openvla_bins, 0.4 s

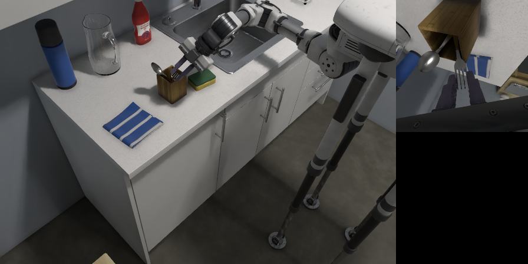R -72 -197 1166, -69 58 43, 65 76 3, 20. Camera 909, 2 -64 -77

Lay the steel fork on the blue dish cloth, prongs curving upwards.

134 122 106 128 128 128 0
